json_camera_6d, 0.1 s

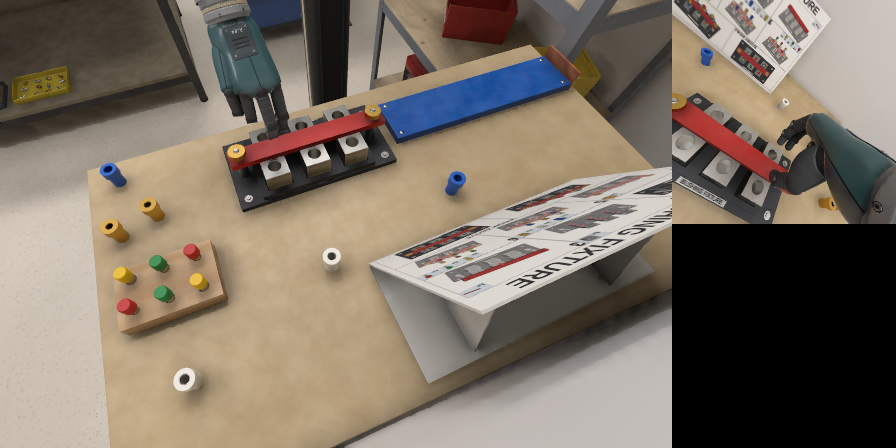R -104 -168 542, -1 47 88, 42 81 -42, 38, tips 15 20 125, 24 73 125, 6 74 125, -10 41 66, -22 39 60. Base. Camera 1386, 0 -46 -89
{"arm": {"position": [-0.104, -0.168, 0.542], "rotation": [0.909, -0.364, 0.202, 0.416, 0.806, -0.422], "gripper": 0.038, "thumb": [0.015, 0.020, 0.125], "index": [0.024, 0.073, 0.125], "middle": [0.006, 0.074, 0.125], "ring": [-0.010, 0.041, 0.066], "little": [-0.022, 0.039, 0.060]}, "base": [0.000, 0.000, 0.000]}

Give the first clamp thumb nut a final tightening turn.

{"arm": {"position": [-0.083, -0.175, 0.546], "rotation": [0.754, -0.579, 0.311, 0.657, 0.668, -0.348], "gripper": 0.038, "thumb": [0.015, 0.020, 0.124], "index": [0.024, 0.074, 0.125], "middle": [0.006, 0.073, 0.125], "ring": [-0.010, 0.041, 0.066], "little": [-0.022, 0.039, 0.060]}, "base": [0.000, 0.000, 0.000]}
